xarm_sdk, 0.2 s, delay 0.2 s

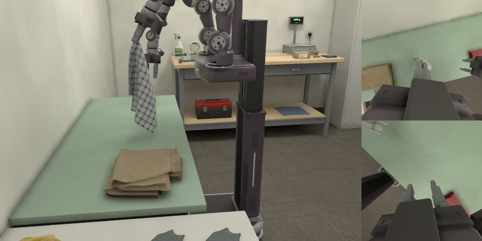R 396 -176 411, 10 12 -99, 88 -47 3, 46. L 447 86 641, 50 -12 -86, -37 -93 -9, 2. Base. Camera 330 1670 759, -5 -95 -32, -100 6 -2
right.set_servo_cartesian([395.6, -175.6, 410.7, 178.2, -8.9, 62.1])
right.set_gripper_position(414)
left.set_servo_cartesian([447.0, 86.4, 640.7, -174.3, -30.5, -24.5])
left.set_gripper_position(23)
base.move(0.0, 0.0, 0.0)

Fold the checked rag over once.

right.set_servo_cartesian([393.9, -174.7, 406.9, 177.0, -13.0, 62.3])
right.set_gripper_position(441)
left.set_servo_cartesian([448.3, 91.1, 628.1, -167.5, -22.4, -40.2])
left.set_gripper_position(16)
base.move(0.1, 0.1, 0.0)
